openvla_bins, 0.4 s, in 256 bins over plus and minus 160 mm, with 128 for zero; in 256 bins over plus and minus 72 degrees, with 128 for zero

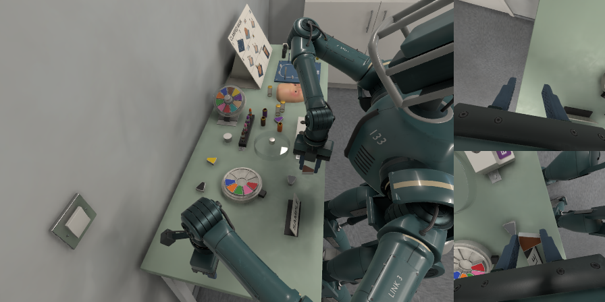R 275 54 910, 8 68 73, 92 23 -32, 37. L -27 265 647, 9 68 73, 26 -72 64, 47. Base. Camera 1620, -9 -68 -73

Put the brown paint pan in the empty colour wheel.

50 114 125 130 128 135 72 128 128 128 128 128 128 110 128 128 128
